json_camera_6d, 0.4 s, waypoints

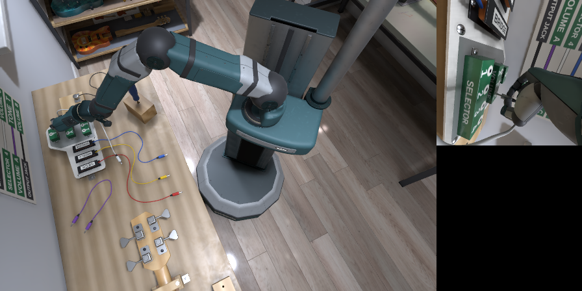R -603 -106 953, -66 -30 69, -67 64 -37, 0, tips 17 35 106, 19 55 109, 6 45 63. Base. Camera 1712, 3 -43 -90
{"arm": {"position": [-0.603, -0.106, 0.953], "rotation": [0.326, 0.709, 0.625, -0.672, 0.639, -0.374], "gripper": 0.000, "thumb": [0.017, 0.035, 0.106], "index": [0.019, 0.055, 0.109], "middle": [0.006, 0.045, 0.063]}, "base": [0.000, 0.000, 0.000]}

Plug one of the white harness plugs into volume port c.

{"arm": {"position": [-0.604, -0.105, 0.955], "rotation": [0.326, 0.709, 0.625, -0.673, 0.639, -0.374], "gripper": 0.000, "thumb": [0.019, 0.047, 0.101], "index": [0.021, 0.043, 0.101], "middle": [0.006, 0.045, 0.062]}, "base": [0.000, 0.000, 0.001]}
